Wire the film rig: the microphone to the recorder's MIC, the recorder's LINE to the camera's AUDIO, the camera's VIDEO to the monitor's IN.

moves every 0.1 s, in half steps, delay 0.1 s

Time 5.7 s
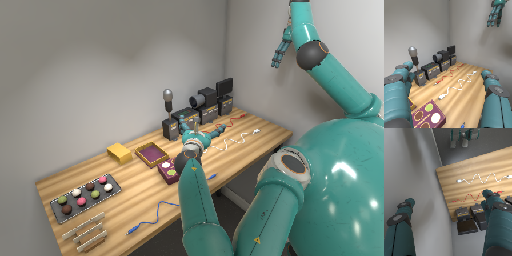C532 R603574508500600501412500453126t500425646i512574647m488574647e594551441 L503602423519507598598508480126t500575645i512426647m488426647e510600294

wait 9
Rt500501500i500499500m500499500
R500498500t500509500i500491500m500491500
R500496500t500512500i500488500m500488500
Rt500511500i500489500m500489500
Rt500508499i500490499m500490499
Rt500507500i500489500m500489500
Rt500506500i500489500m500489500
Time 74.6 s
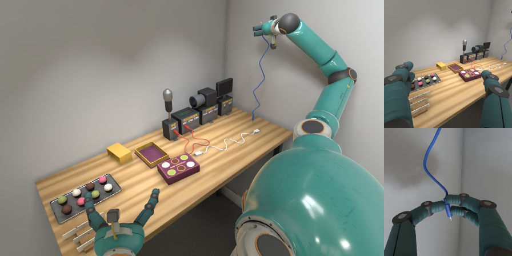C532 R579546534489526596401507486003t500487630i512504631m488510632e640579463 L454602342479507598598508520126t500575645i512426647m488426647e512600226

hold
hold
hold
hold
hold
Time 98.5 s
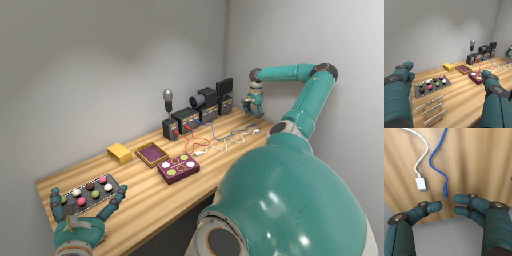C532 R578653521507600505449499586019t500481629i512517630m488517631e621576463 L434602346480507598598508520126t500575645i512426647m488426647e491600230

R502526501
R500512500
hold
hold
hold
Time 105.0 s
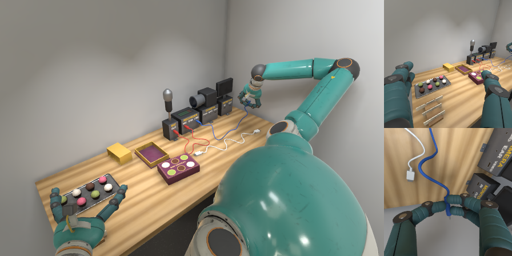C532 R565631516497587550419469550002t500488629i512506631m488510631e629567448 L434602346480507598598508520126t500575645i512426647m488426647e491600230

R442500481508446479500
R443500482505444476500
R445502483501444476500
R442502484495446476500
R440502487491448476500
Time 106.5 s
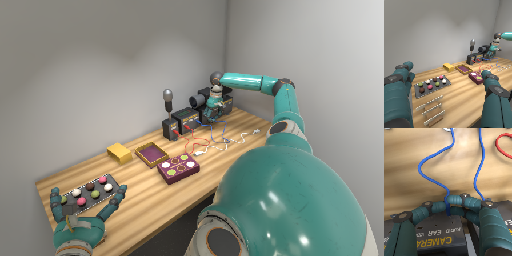C532 R523653516496600506415499447002t500488629i512506631m488510631e595598485 L434602346480507598598508520126t500575645i512426647m488426647e491600230

R500504503503500500500
hold
hold
hold
R499500502
R496500505500498500500
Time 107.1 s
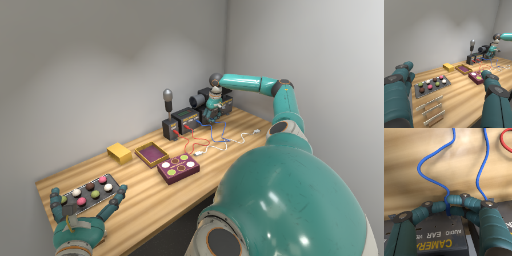C532 R523654517496600507415500447002t500488629i512506631m488510631e594599485 L434602346480507598598508520126t500575645i512426647m488426647e491600230

R492502507500496500500
R492502507
R494502508500498500500
R494502508500496500500
R494502508
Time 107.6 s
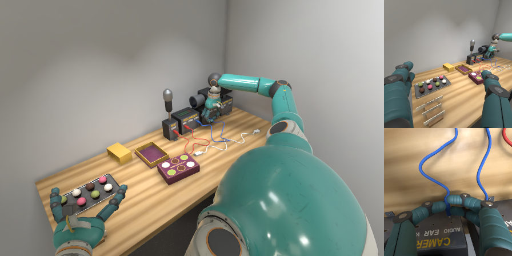C532 R521654519496600507417500445002t500488629i512506631m488510631e592600486 L434602346480507598598508520126t500575645i512426647m488426647e491600230

R494502508
R494500508
R493500510
R493500510
R492500507
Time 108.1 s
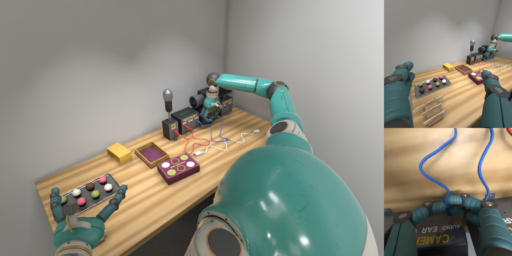C532 R520655521496600506417500444002t500488629i512506631m488510631e590602486 L434602346480507598598508520126t500575645i512426647m488426647e491600230

R494498505
R498498503502498501500
hold
R499500502500500500500
hold
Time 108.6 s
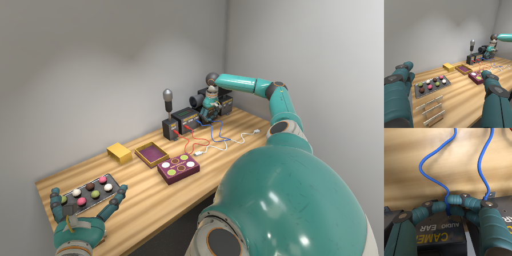C532 R519655522495600507418500443002t500488629i512506631m488510631e589602487 L434602346480507598598508520126t500575645i512426647m488426647e491600230

hold
R498498503t500516489i500486491m500486492
Rt500518487i500484489m500484490
R496498505t500519487
R494500508i500483489
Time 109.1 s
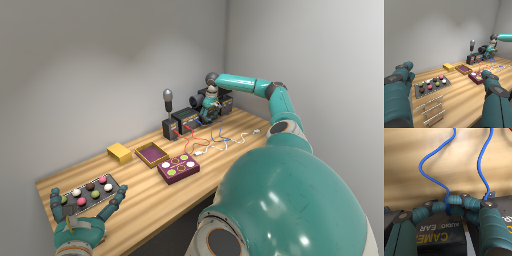C532 R519655522496600506418500443002t500488629i512505631m488510631e588602487 L434602346480507598598508520126t500575645i512426647m488426647e491600230

R492500511t500519486m500483489
R490500513
R490500513
R488500516
R486500519
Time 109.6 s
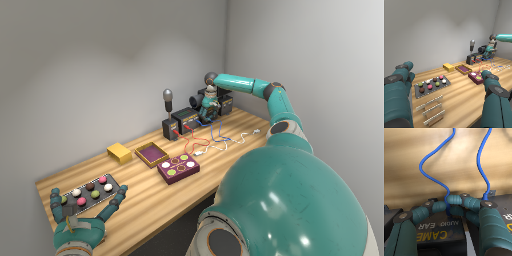C532 R518655523496600506418500443002t500489629i512505631m488510631e587603487 L434602346480507598598508520126t500575645i512426647m488426647e491600230

R484500521
R486500519
R483500522
R481502526
R498502503500500500500
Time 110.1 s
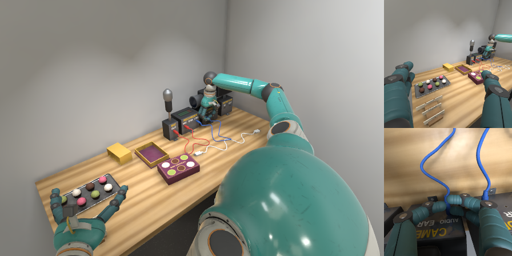C532 R517655524497600506418500443002t500489629i512506631m488510631e584604488 L434602346480506598598508520126t500575645i512426647m488426647e491600230

R498502503502502501500
hold
hold
hold
hold
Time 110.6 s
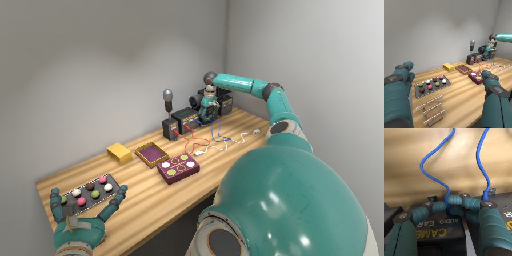C532 R517655524496600506418501443002t500489629i512506631m488510631e585604487 L434602346480507598598508520126t500575645i512426647m488426647e491600230

R498500503500500503500
R499500502
hold
R499500502500502500500
hold
hold
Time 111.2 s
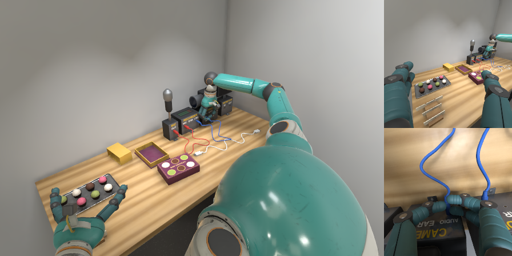C532 R517655524495600507418500443002t500489629i512506631m488510631e586603487 L434602346480507598598508520126t500575645i512426647m488426647e491600230

R500500500
R501500498
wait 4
R499500502t500517487i500485490m500485490
R498500503t500508494i500495495m500494495
Rt500497499i500507499m500504498
Rt500493501i500511500m500507499
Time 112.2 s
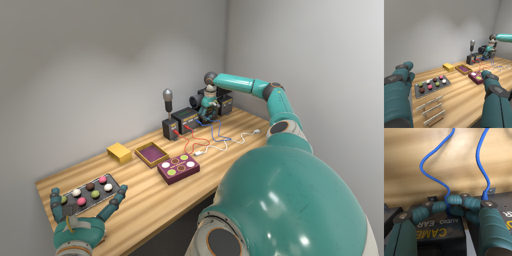C532 R517655524495600506418500443002t500488629i512506630m488510631e586604487 L434602346480507598598508520126t500575645i512426647m488426647e491600230

R500498500t500492501i500512500m500508500
R501496498t500495501i500507501m500506501
R501486498t500493500i500508500m500511500
R505474494m500510500
R523456472t500496500m500506500
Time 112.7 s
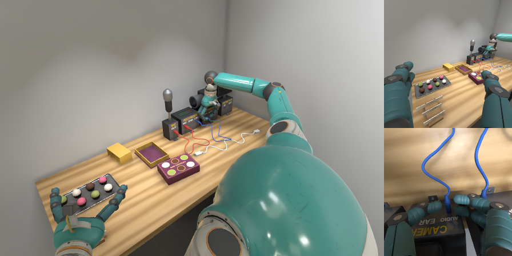C532 R517653524495600507418500443022t500480629i512519630m488520630e587603487 L434602346480507598598508520126t500575645i512426647m488426647e491600230

R545446451503502502500m500501500
R565458444514510505500m500498500
R579478445521522508500
R583490457525536514500
R577494471524544515500
